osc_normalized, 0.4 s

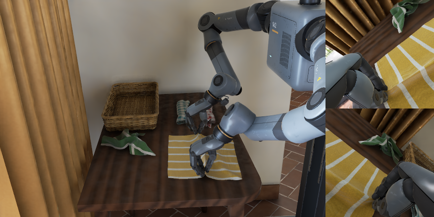R 397 -107 35, 2 0 -100, 100 -6 2, 0, tips 15 33 123, 23 45 123, 6 46 124, -13 48 121. L 408 159 35, 1 -1 -100, -100 6 -1, 0, tips 16 -32 123, 23 -45 123, 6 -45 124, -13 -48 121. Base. Camera 538 1063 648, -1 -92 -40, -100 3 -4

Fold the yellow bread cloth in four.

[0.001, 0.002, 0.099, 0.000, 0.007, 0.000, 1.00, 0.000, 0.000, 0.000, 0.000, 0.000, 0.000, 0.000, 0.000, 0.000, 0.000, 0.000, 0.000, -0.005, -0.002, 0.100, 0.000, 0.013, 0.000, 1.00, 0.000, 0.000, 0.000, 0.000, 0.000, 0.000, 0.000, 0.000, 0.000, 0.000, 0.000, 0.000, 0.000, 0.000, 0.000]
